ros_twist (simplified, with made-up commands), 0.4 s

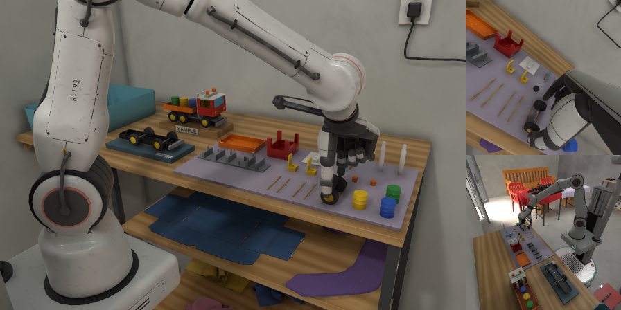R 512 -310 60, 1 0 -100, 100 4 1, 58, tips 22 12 177, 21 120 178, 9 62 106, -14 57 94, -30 55 84. Base. Camera -258 -545 465, 76 51 -40, 55 -84 -3

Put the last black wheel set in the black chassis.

twist: {linear: {x: 0.000, y: 0.000, z: -0.049}, angular: {x: -0.01, y: -0.01, z: -0.01}}
gripper: {position: 0.054}
thumb: {thumb_x: 0.000, thumb_y: 0.010, thumb_z: 0.000}
index: {index_x: 0.000, index_y: -0.010, index_z: 0.000}
middle: {middle_x: 0.000, middle_y: 0.000, middle_z: 0.000}
ring: {ring_x: 0.000, ring_y: 0.000, ring_z: 0.000}
little: {little_x: 0.000, little_y: 0.000, little_z: 0.000}
cmd_vel: {linear: {x: 0.000, y: 0.000}, angular: {z: 0.000}}
